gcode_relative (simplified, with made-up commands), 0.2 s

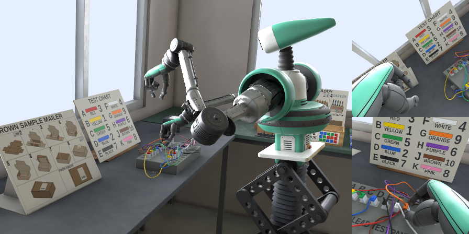R 586 -24 73, -4 48 -88, 99 10 1, 1, tips 14 36 125, 16 59 126, 7 45 65, -10 42 58, -22 41 52. L 420 322 361, 4 -13 -99, -100 -4 -3, 9, tips 15 -30 124, 16 -64 125, 6 -43 74, -10 -40 66, -22 -39 60. Base. Camera -468 1707 635, 49 -85 -21, -86 -51 6

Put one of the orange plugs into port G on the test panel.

T1 G91 G1 X0.2 Y-2.6 Z-0.8 A0.0 B0.0 C0.0 S0.0
T1 M100 (thumb) -0.7 1.8 -0.6
T1 M100 (index) -0.3 -1.4 -0.2
T2 G91 G1 X0.0 Y0.0 Z0.0 A0.0 B0.0 C0.0 S9.4
